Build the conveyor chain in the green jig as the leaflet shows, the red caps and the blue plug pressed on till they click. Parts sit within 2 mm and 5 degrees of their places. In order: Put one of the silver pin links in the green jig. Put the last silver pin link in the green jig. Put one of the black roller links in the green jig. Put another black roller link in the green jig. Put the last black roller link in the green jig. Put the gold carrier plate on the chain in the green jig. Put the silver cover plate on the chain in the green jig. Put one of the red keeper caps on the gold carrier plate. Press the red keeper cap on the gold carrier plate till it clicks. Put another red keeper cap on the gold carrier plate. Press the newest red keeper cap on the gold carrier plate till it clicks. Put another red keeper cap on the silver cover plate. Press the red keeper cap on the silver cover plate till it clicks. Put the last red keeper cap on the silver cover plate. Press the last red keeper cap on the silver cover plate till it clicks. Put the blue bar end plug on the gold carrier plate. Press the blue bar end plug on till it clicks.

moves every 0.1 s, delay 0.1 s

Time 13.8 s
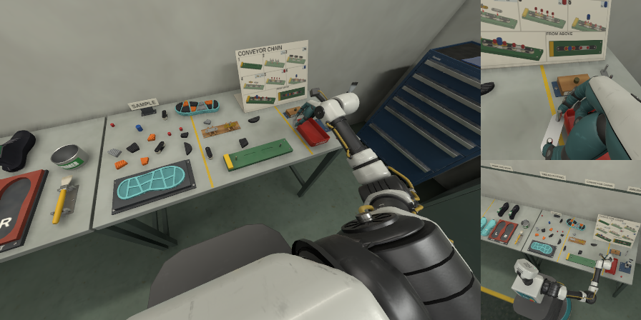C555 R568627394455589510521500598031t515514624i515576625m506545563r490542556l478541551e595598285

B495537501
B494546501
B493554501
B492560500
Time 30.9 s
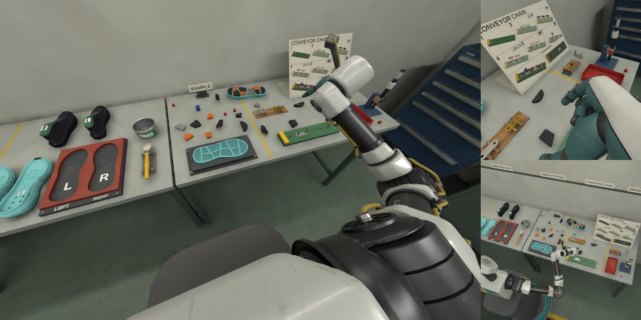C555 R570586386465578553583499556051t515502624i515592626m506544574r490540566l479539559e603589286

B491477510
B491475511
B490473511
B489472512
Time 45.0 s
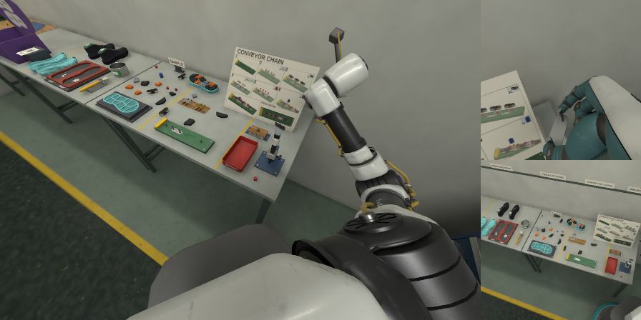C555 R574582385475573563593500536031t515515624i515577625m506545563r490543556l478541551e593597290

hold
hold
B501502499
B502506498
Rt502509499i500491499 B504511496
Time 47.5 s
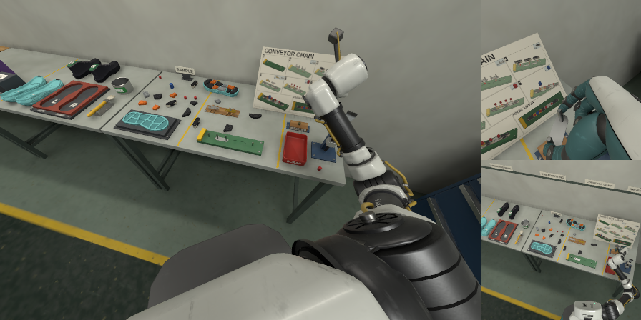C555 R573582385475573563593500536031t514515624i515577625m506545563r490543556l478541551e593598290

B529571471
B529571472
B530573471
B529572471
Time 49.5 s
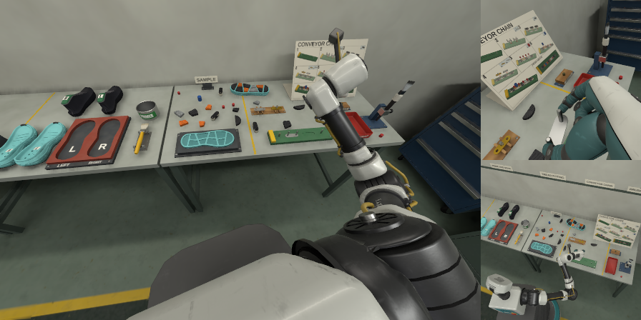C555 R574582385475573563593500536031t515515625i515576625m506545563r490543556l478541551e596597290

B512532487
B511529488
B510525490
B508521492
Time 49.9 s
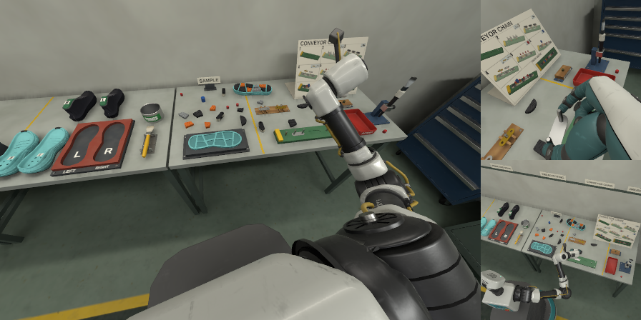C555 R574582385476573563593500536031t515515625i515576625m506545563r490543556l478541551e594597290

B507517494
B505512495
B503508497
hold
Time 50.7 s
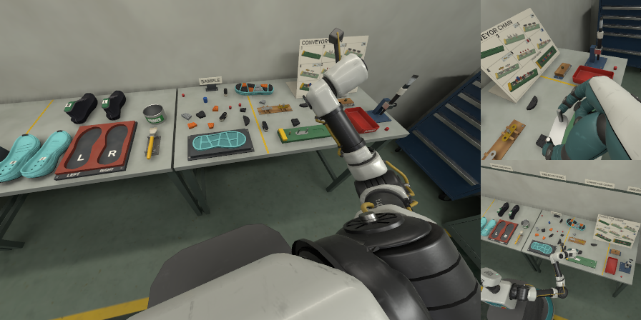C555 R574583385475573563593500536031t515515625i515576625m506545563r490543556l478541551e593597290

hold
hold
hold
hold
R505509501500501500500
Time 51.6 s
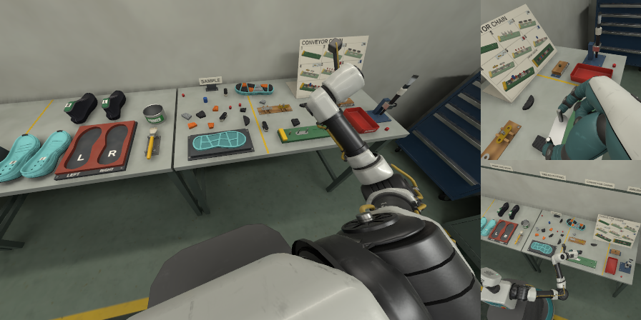C555 R578590386477573564594500534031t515515625i515576625m506545563r490543556l478541551e597596285

R525543508500505500500
R525544508501504499500
R525544508501504499500
R526545508500505500500
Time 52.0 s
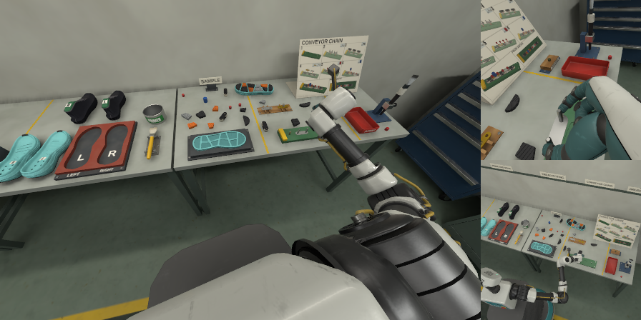C555 R588608390481573565596500528031t515515625i515576625m506545563r490543556l478541551e599599279

R525544508500505500500
R521542507500504500500
R517540505500503500500t502510499i500492499
R510534503
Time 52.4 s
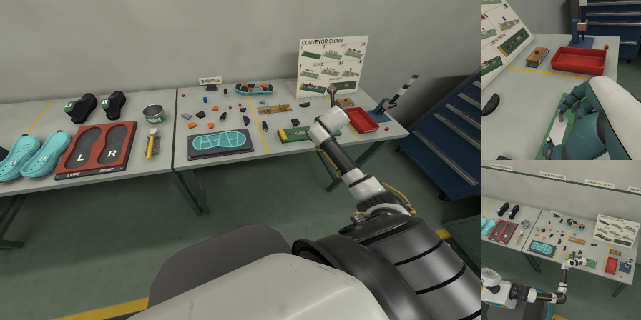C555 R599628394485574566598500522031t515515625i515576625m506545563r490543556l478541551e593607277

R504526501
R500513500501501499500
hold
hold
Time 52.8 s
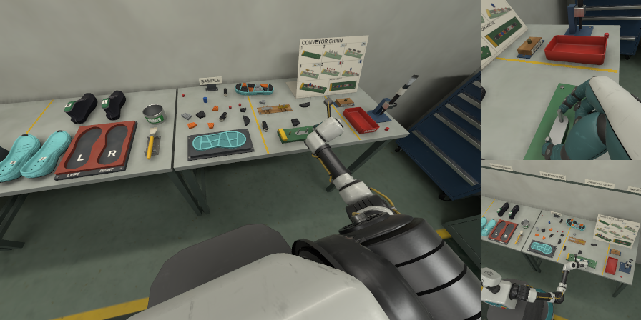C555 R601638395487573567598500520031t516515625i514577625m506545563r490543556l478541551e589610277

R499498498t500509499i501491499
hold
R500499498500499500500
R500501498500498499500
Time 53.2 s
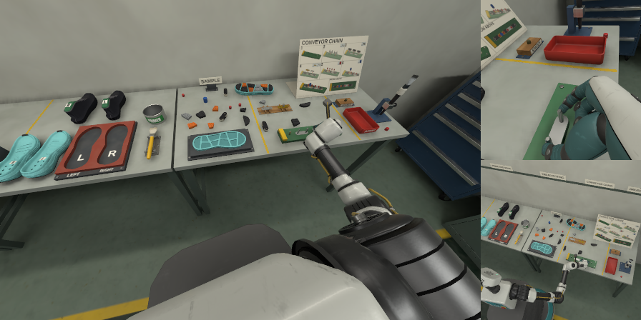C555 R601638395487573567598499520031t516515625i515577625m506545563r490543556l478541551e589610277

R500503498500498499500
R500505499
R500504499
R499502499t499509499
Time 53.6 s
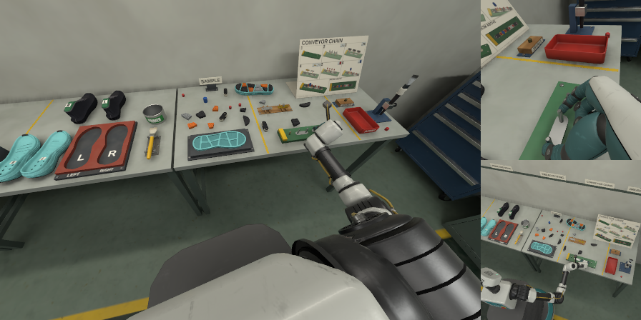C555 R602641394486574566598499522031t516515625i515577625m506545563r490543556l478541551e589611276

hold
R499499499
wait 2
Rt500505499i501496499
Rt500501500i500499500
Rt500498500i500502500
Rt500496500i500504500
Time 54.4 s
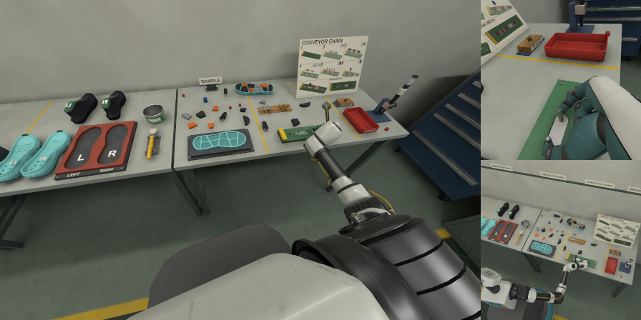C555 R602641394486573566598499522033t516514625i515578625m506545563r490543556l478541551e589611276

Rt500493500i500508500m500499503r500499502l500499502
Rt499495500i500506500m500499506r500500504l501497503
Rt499498500m500498507r500499504l500498505
Rm500500506r500497504
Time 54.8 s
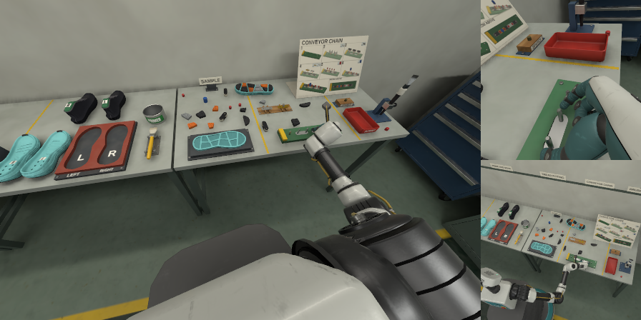C555 R602641394486574566598499522041t515508625i515585625m506543569r490542560l479539554e589611276

Rm500500505r500498504l500500502
Rr500499505l501500502
R497492500m500500502
R494482500l501500502
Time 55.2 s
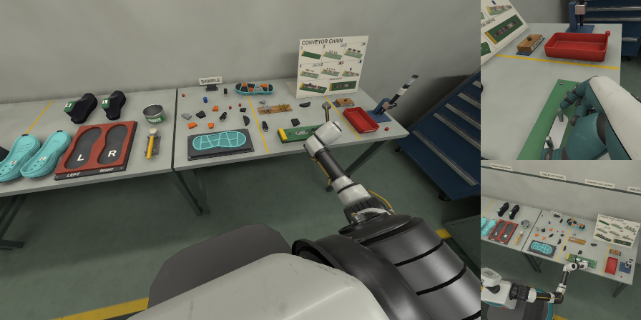C555 R601641394486574566598499522040t515509625i515585625m506543573r490540565l479539557e589611276

R482478502499500499500l500500502
R464484504497500499500
R449492506496500499500
R443494508496501499500
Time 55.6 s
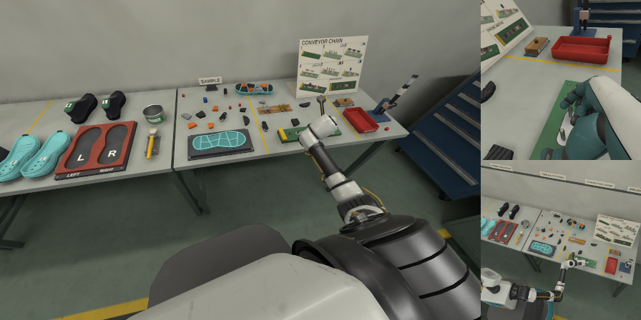C555 R592635396486575565598499522040t515509625i515585625m506543574r490540566l478539559e585612279

R444495508496501499500
R444495508496501499500
R444495507496500499500
R445495507496501498500
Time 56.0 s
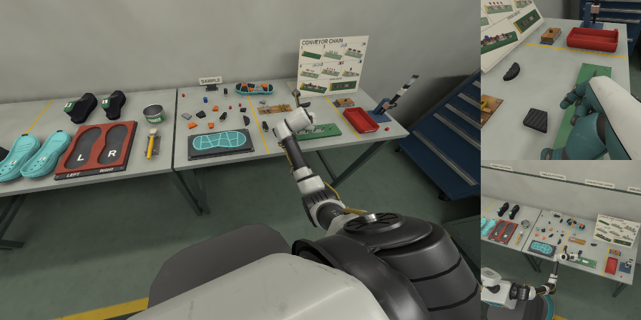C555 R570634399488579560598498521040t515509625i515585625m506543574r490540566l478539559e563620286

R445495507496501498500
R445495507496501499500
R447497506496500499500
R450501506496500499500
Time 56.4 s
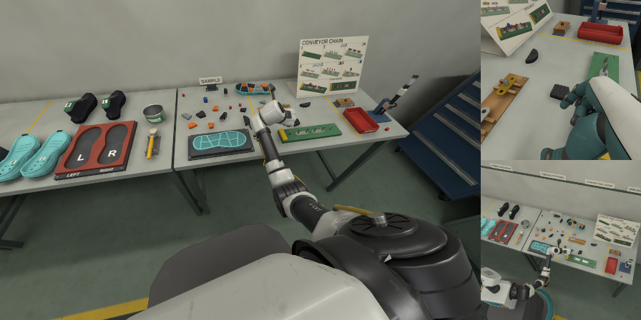C555 R548633401491583556598497520040t515509625i515585625m506543574r490540566l478539559e541619293

R460508505497500499500
R476516502
R492518500
R499510498500500501500
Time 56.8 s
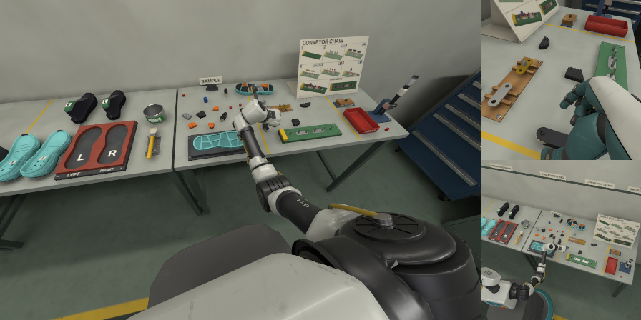C555 R535637403492585552598497520040t515509625i515585625m506543574r490540566l478539559e528615296

hold
hold
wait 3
R501498499
hold
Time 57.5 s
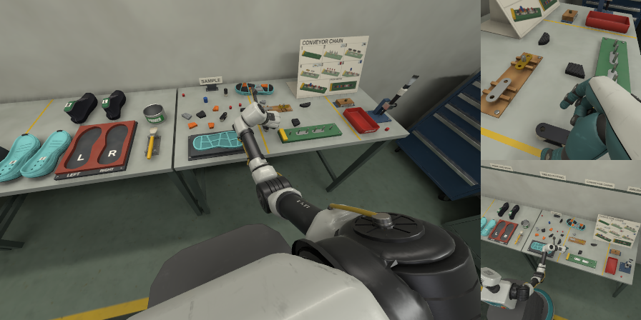C555 R535639403491585552598498520040t515509625i515585625m506543574r490540566l478539559e528616295

R501498499
hold
hold
hold
R499504499t500503500i500495500
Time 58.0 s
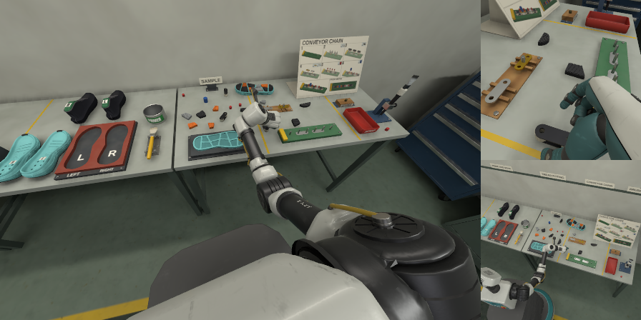C555 R535639403491585552598498520040t515509625i515585625m506543574r490540566l478539559e528616295

R498509498500500499500
R498513498i500495500
R498512498t500503500i500495500
R499508499i500495500
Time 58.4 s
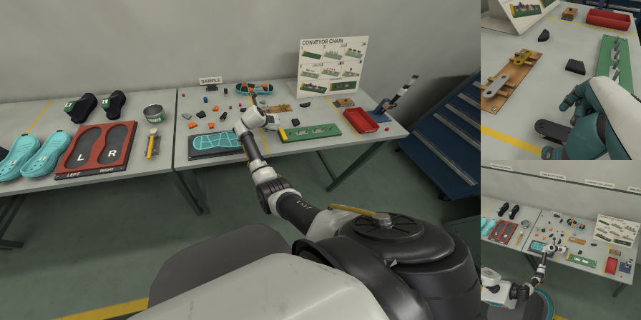C555 R535643403492585552598497520035t515511625i515580625m506543574r490540566l478539559e528616294

R499504499t500503500i500495500
R500500499t500504500i500495500
Rt500504500i500495500
Rt500505500i500495500
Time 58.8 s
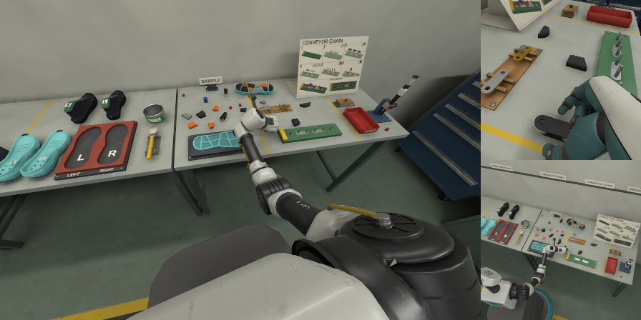C555 R535646403492585552598497520027t515516625i515573625m506543574r490540566l478539559e528617294

Rt500505500i500495500
Rt500505500i500495500
Rt500505500i500495500
Rt500505500i500494500
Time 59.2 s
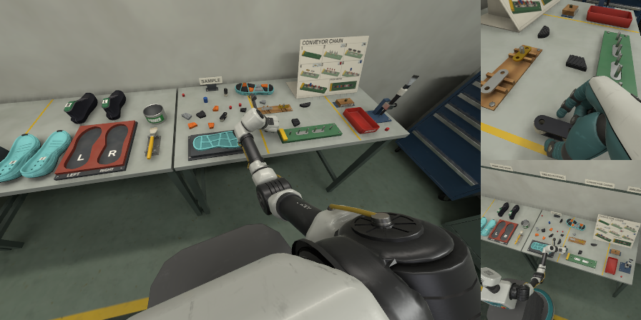C555 R535646403492585552598497520018t515522625i515567626m506543574r490540566l478539559e528617294

Rt500506500i500494500
Rt500506500i500494500
Rt500506500i501494500
Rt500502500i500497500
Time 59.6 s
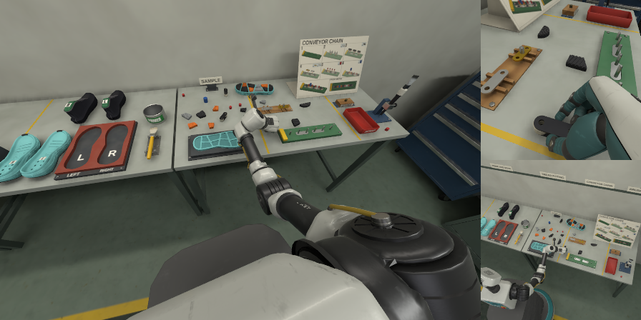C555 R535646403492585552598497520011t515527625i515562626m506543574r490540566l478539559e528617294

Rt500505498i501494498
Rt501510497i502490496m500500497r500500497l501501498
R499491499t501512497i502490496
R499478499t501512497i501490497m500500497r500500497l501501497
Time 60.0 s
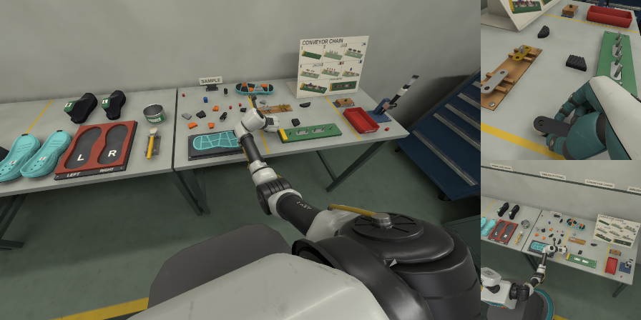C555 R535646403492585552598497520009t515527624i516560625m506544572r490540564l479539558e528617294

R503467498500495500500i501490497m500500497r500500497
R511465495500487500500m500500497l500500498
R519472492500479500500m500500497r500500497l500500498
R523482491500474500500
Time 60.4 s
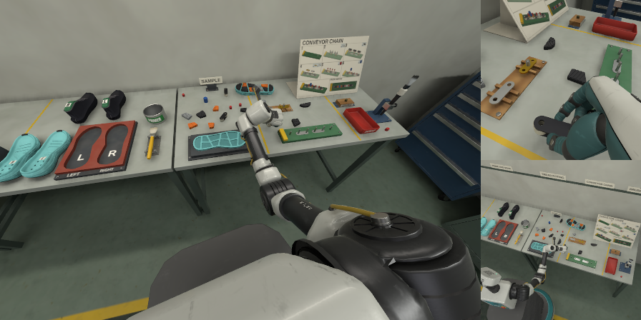C555 R538634402486585551595497531009t515528624i515560626m506544569r490540561l479540555e531617294

R525489491500472500500m500500497r500501497l500501498
R524492492500472500500
R523492492500471500500m500500497r500501498l500501498
R523492492500471500500
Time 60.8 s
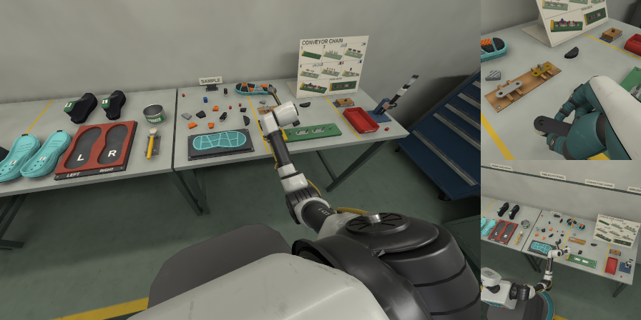C555 R546631399468585542577497564009t515528624i515560626m507544566r490541558l478541553e550621289

R523492491500472500500m500501498r500501498l500501498
R523492491500472500500
R523492492500471501500
R523492493500471501500
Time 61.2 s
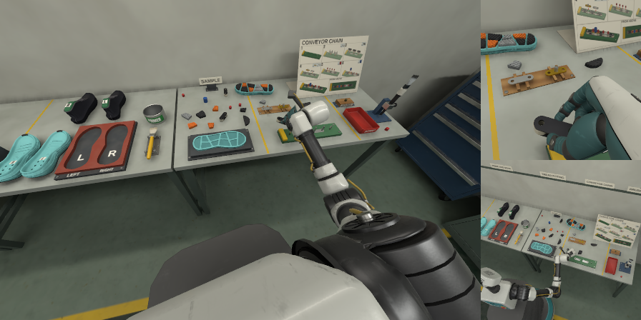C555 R556628395453585524541497591009t515528624i515560626m507545563r490542556l478542551e584610284

R523493493500472501500
R523492493500472500500
R523494493500473500500
R523497493500473500500
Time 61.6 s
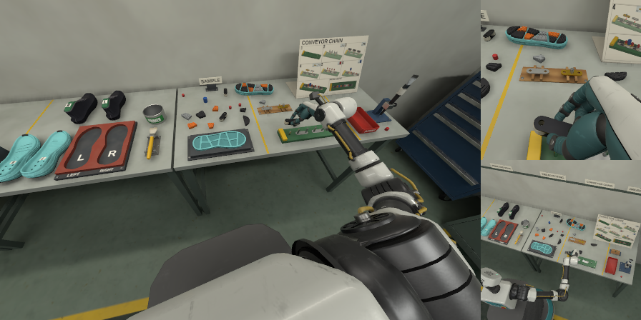C555 R565626392448585504503497600009t515528624i515560626m507545563r490542556l478542551e599595285

R517505494500478501500
R508514496500487501500
R501518497500494500500
hold
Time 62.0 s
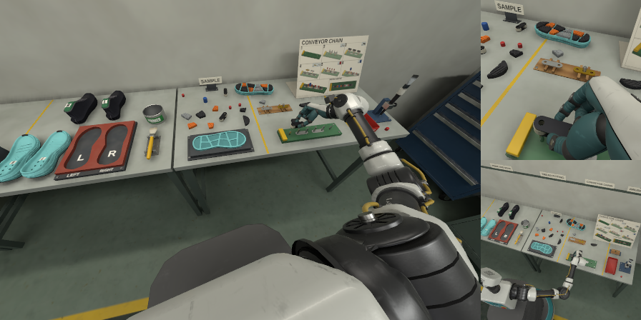C555 R569630390447585493483497598009t515528624i515560626m507545563r490542556l478542551e598592288

hold
hold
R499501499500502500500
R499504500500503500500
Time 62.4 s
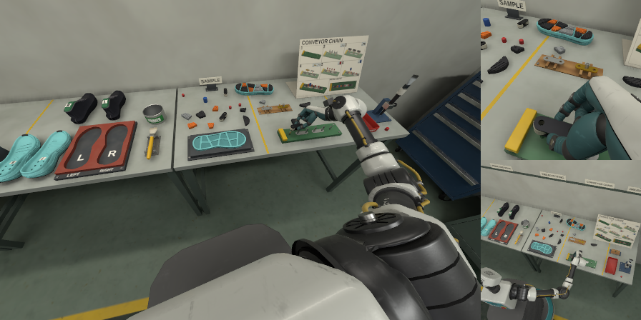C555 R570632390448585493482497598009t515528624i515560626m507545563r490542556l478542551e597594289

R498506499500503500500
R499506499
R499509499
R500511499
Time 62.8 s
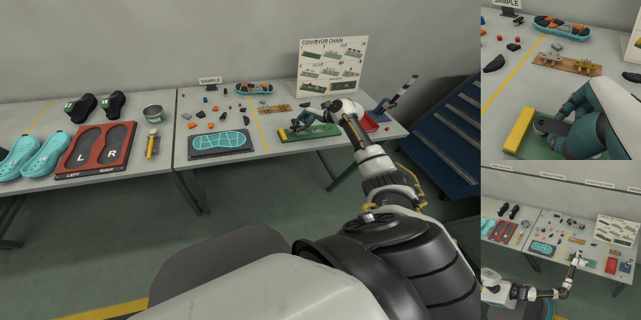C555 R569635390448585494485497599009t515528624i515560626m507545563r490542556l478542551e596595288

R499513498
R499512498
R499508498
R499503499
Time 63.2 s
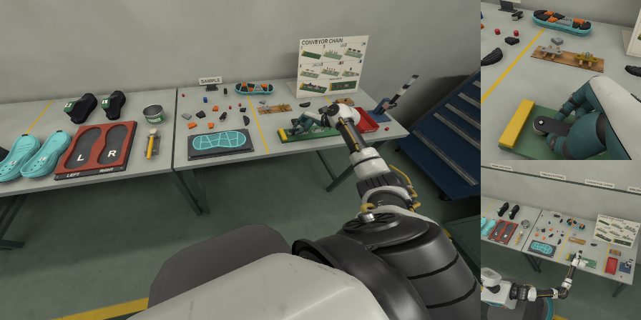C555 R569641390448585494485497599009t515528624i515560626m507545563r490542556l478542551e594597288

R500500499
hold
hold
Rt502508498i501492497r500501500
Rt500503499i500497499
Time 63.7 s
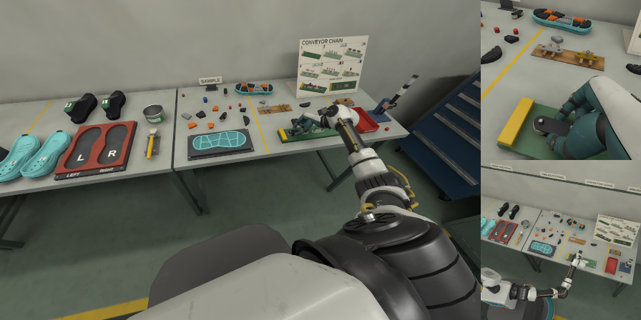C555 R569642390448585494485497599009t515528624i515560626m507545563r490542556l478542551e593598289

Rt500499500i500501500r500499500
Rt500497500i500503500r500499500
Rt500495500i500505500
Rt500485500i500518500m500498503r500500503l500498504
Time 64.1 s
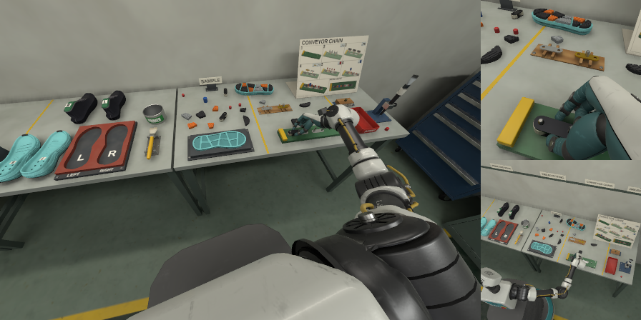C555 R570642390448585494485497599013t515526624i516563625m507545563r490542556l478542551e593598289

Rt500491500i500515500m500499504r500499503l500499503
Ri500509500m500498508r500499507l501498506
Rm500500506l500500503
Rm500500506l500500503
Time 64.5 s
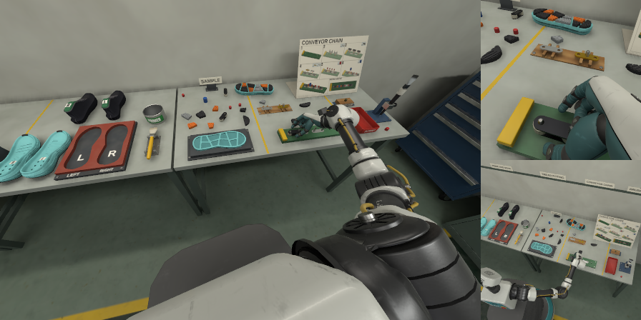C555 R570642390448585494485497599029t515516624i515578626m507543570r491540562l478540556e593598289

Rr500500502l500500502
Rr500500502
R499496499l501499502
R499487499r500500502
R499476499
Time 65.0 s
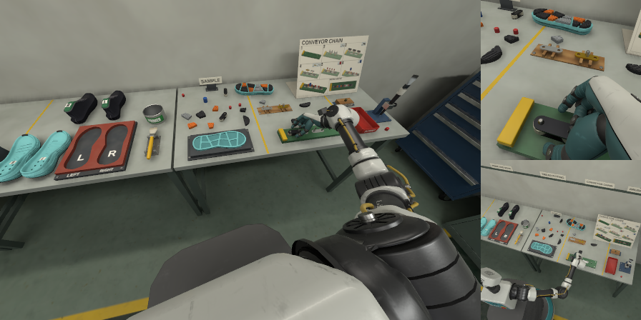C555 R569641390448585494485497599029t515516624i515577626m507543574r491540565l479539559e594597288

R499471498
R499473498
R499482498
hold
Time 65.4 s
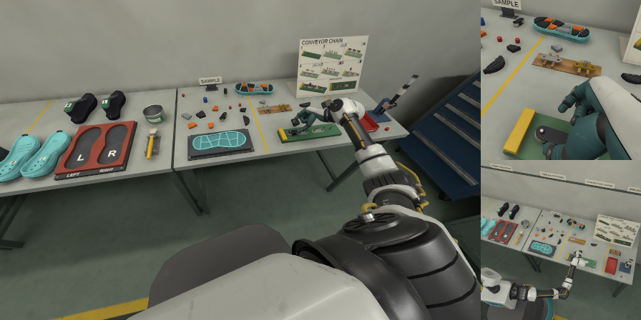C555 R569633390448585494485497599029t515516624i515577626m507543574r491540566l479539559e597594288

hold
R499498499
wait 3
B502499505
B505496515
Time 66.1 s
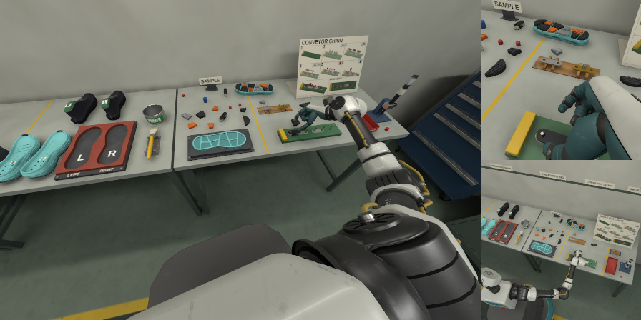C555 R569631390448585494485497599029t515516624i515577626m507543574r491540566l479539559e598593288

B509494527
B513491537
B517489547
B521487556
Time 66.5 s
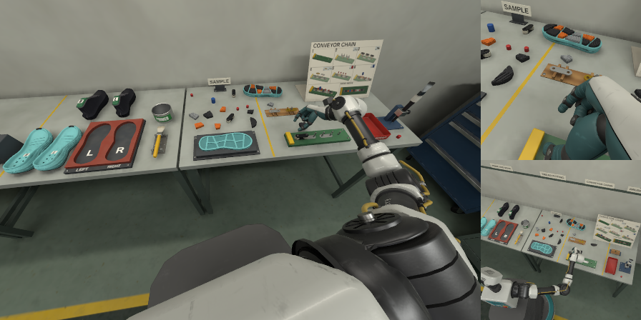C555 R569631391447585495485497599029t515516624i515577626m507543574r491540566l479539559e598593289

B524486564
B525485569
B527484574
B529483579
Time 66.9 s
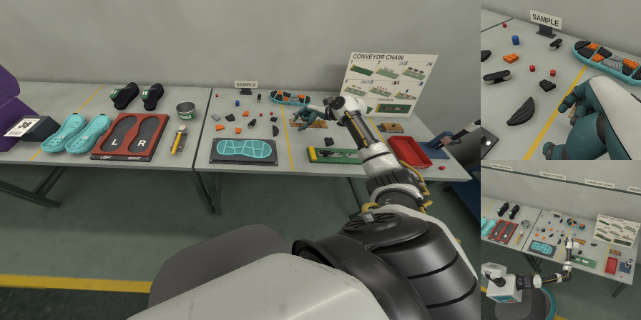C555 R569631390447585494485497599029t515516624i515577626m507543574r491540566l479539559e596593292

B530482582
B530482583
B530483580
B529483578
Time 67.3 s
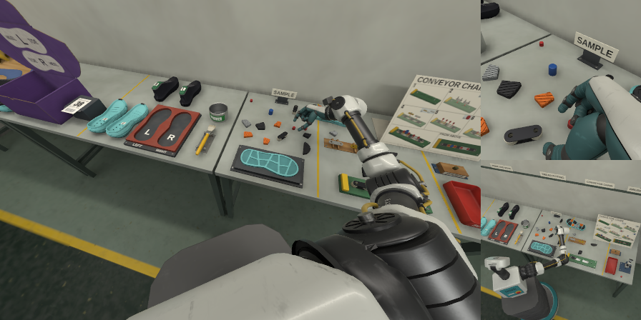C555 R569631390448585494485497599029t515516624i515577626m507543574r491540566l479539559e597593288

B527484574
B525485569
B522487561
B519488554
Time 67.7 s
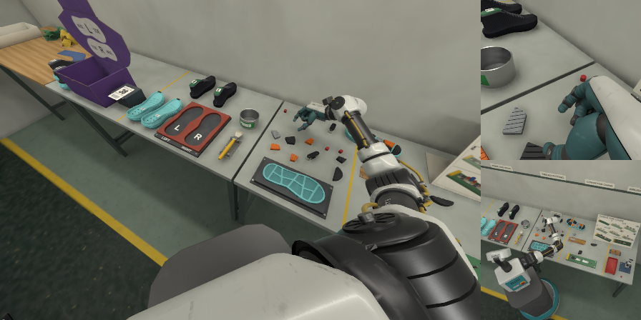C555 R569631390448585494485498599029t515516624i515577626m507543574r491540566l479539559e596593291

B516490546
B513492536
B509494525
B505496514
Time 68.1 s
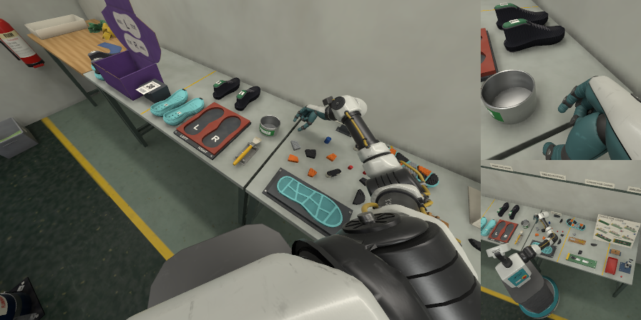C555 R569631390448585494485497599029t515516624i515577626m507543574r491540566l479539559e598593287

hold
hold
hold
hold
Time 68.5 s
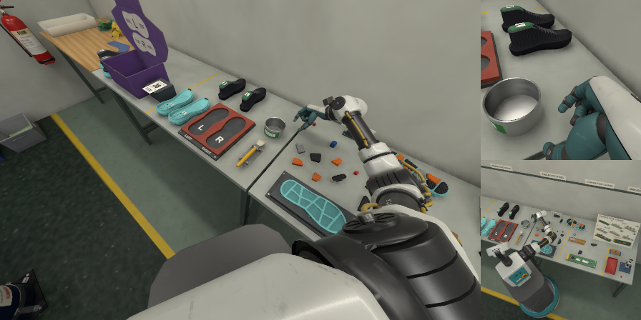C555 R569631390448585494485497599029t515516624i515577626m507543574r491540566l479539559e598593287

hold
R508499499500507500500
R517499497500514500500
R527498495500522500500
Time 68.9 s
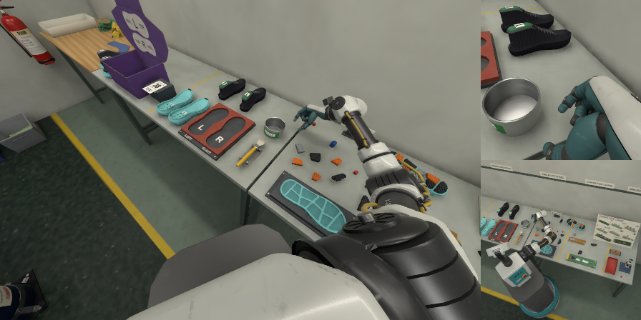C555 R570631390447585496488497599029t515516624i515577626m507543574r491540566l479539559e599593287

R531498495500526500500
R533498495500528500500
R532498495500529500500
R530498495500528500500
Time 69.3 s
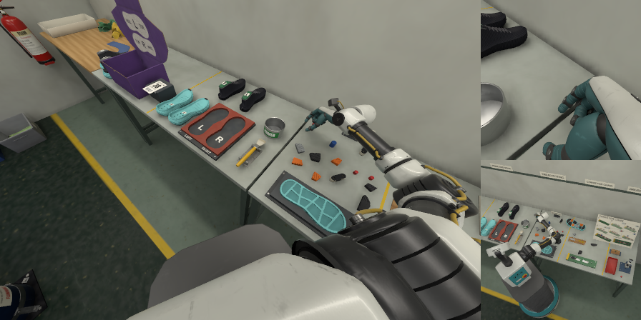C555 R583631390449585513521498598029t515516624i515577626m507543574r491540566l479539559e608585278

R529499495500528500500
R530499494501528501500
R530498493501529501500
R531498492501529500500
